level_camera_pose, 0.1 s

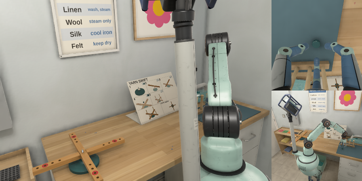R 485 547 1178, 0 100 0, -100 0 -1, 50, tips 0 -33 147, 28 16 146, -28 16 147. Base. Camera 618, -1 31 95, 100 4 0
R621637545500600500400500499050t500500500i500500500m500500500 B500500500

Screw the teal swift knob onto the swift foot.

R621641545500600500400500499049i499500500
